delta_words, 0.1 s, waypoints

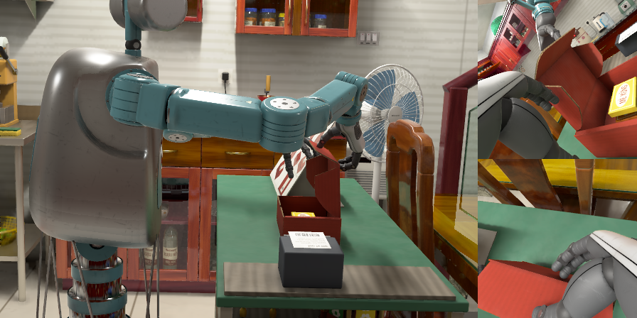R 244 293 1669, -51 59 63, 76 65 1, 53, tips 15 13 124, 21 81 125, 4 81 125. L 189 368 1848, 29 87 -41, -51 50 70, 90, tips 15 6 124, 21 -100 125, 4 -99 125. Base. Camera 510, 1 19 98, 100 -4 0

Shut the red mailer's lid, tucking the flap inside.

R left 12 down 7 tipnear 2 ccw 1 tipright 11 open 1t500499500i500500500m500499500 L left 7 down 4 near 7 tipaway 0 open 1t500500500i500500500m500500500 B500500500
